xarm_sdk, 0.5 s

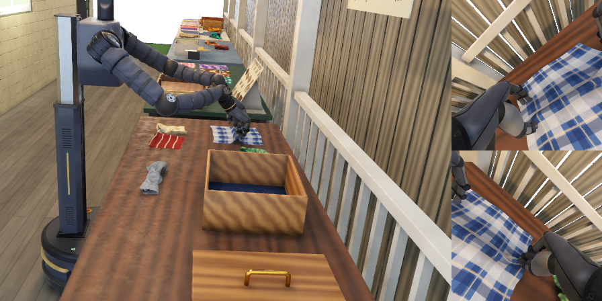R 667 -103 42, -1 0 -100, 100 -2 -1, 0, tips 15 41 125, 24 46 124, 7 51 126, -10 43 56, -22 41 51. L 673 105 43, -1 1 -100, -100 2 1, 43, tips 15 -17 124, 24 -76 125, 6 -76 126, -10 -41 65, -22 -39 60. Base. Camera 325 -2143 686, 13 93 -33, 99 -11 8
right.set_servo_cartesian([667.2, -102.8, 41.7, -179.5, 0.1, 89.0])
right.set_gripper_position(0)
right.move_thumb(14.9, 41.1, 125.1)
right.move_index(23.7, 45.7, 124.2)
right.move_middle(6.6, 50.7, 125.9)
right.move_ring(-10.1, 43.2, 55.7)
right.move_little(-21.8, 41.4, 50.8)
left.set_servo_cartesian([673.5, 104.9, 42.9, 179.2, 0.3, -91.4])
left.set_gripper_position(383)
left.move_thumb(15.5, -17.5, 124.4)
left.move_index(23.7, -75.8, 125.4)
left.move_middle(6.1, -75.8, 125.5)
left.move_ring(-10.1, -40.8, 65.4)
left.move_little(-21.5, -39.0, 59.5)
base.move(0.0, 0.0, 0.0)

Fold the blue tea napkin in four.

right.move_thumb(17.3, 61.4, 116.9)
right.move_index(21.0, 39.2, 121.4)
right.move_middle(5.4, 41.0, 121.1)
right.move_ring(-10.2, 43.5, 55.6)
right.move_little(-21.4, 41.4, 50.7)
left.set_servo_cartesian([674.4, 96.7, 28.4, 179.2, 0.3, -91.4])
left.move_thumb(15.5, -17.6, 124.0)
left.move_middle(6.0, -75.9, 125.9)
left.move_ring(-10.1, -40.6, 65.4)
left.move_little(-21.0, -39.1, 59.3)
base.move(-0.1, 0.0, 0.0)
